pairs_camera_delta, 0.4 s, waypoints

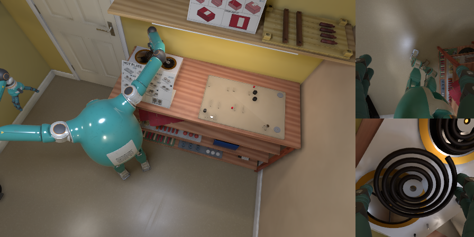R -202 -552 1773, -3 48 88, 42 80 -42, 126, tips 0 -76 145, 12 70 146, -12 69 146. L -937 -119 1288, -3 46 89, 45 -79 43, 126, tips 0 75 145, 12 -74 147, -12 -74 147. Base. Camera 2313, 3 -46 -89

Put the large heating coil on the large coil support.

R: position x=+2 y=+0 z=-1 rotation rx=+0.3 ry=+0.1 rz=+0.6 grip=-12 thumb thumb_x=+0 thumb_y=+15 thumb_z=+5 index index_x=+0 index_y=-13 index_z=+3 middle middle_x=+0 middle_y=-11 middle_z=+3 | L: position x=+1 y=+1 z=-1 rotation rx=+0.2 ry=+0.2 rz=+0.6 | base forward=+16 left=+21 turn_left=+5.2
